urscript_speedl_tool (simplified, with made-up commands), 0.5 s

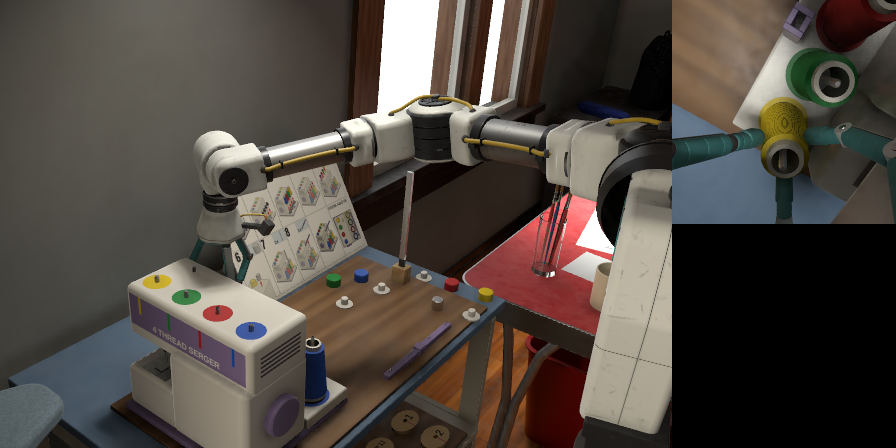R -176 745 1146, 0 100 0, -60 0 -80, 38, tips 0 -26 199, 23 13 200, -21 12 199. Base. Camera 1668, 2 44 90, 100 -4 0

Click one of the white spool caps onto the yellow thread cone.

speedl(in_tool([0.009, -0.060, -0.100, 0.00, 0.00, 0.00]), a=5)
rq_move(168)
set_thumb([0.000, -0.021, 0.001])
set_index([0.020, 0.013, 0.000])
set_middle([-0.023, 0.013, 0.000])
set_base([0.000, 0.000, 0.000])
